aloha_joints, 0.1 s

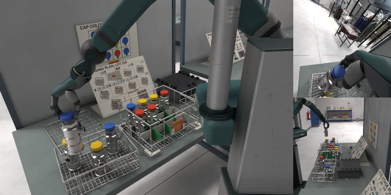R joints -91 36 97 9 11, 25 632 1075, -12 2 -99, 13 99 0, 37, tips 15 19 124, 24 72 126, 6 71 125. Torso joints 757. Base. Camera -559 307 1443, 88 9 -46, 7 -100 -6
[-1.591, 0.621, 1.700, 0.162, 0.195, 0.39, 0.015, 0.019, 0.124, 0.024, 0.072, 0.126, 0.006, 0.071, 0.125, 0.757, 0.000, 0.000, 0.000]

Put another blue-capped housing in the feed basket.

[-1.536, 0.541, 1.811, 0.139, 0.187, 0.23, 0.017, 0.041, 0.119, 0.023, 0.059, 0.123, 0.006, 0.062, 0.122, 0.757, 0.000, 0.000, 0.000]
